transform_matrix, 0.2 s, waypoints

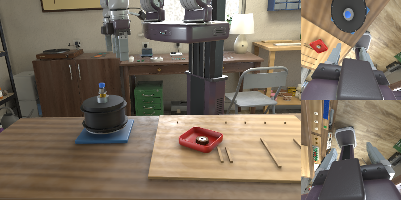R 317 -149 247, 0 0 -100, 0 -100 0, 94. L 410 234 274, 0 -1 -100, -15 -99 1, 60. Base. Camera 726 1093 412, -41 -85 -32, -89 45 -4
right matrix: 1.000 0.000 -0.002 0.317 0.000 -1.000 0.000 -0.149 -0.002 0.000 -1.000 0.247; gripper: 0.094
left matrix: 0.989 -0.145 -0.001 0.410 -0.145 -0.989 -0.007 0.234 0.000 0.007 -1.000 0.274; gripper: 0.060
base: 0.000 0.000 0.000

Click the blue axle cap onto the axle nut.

done
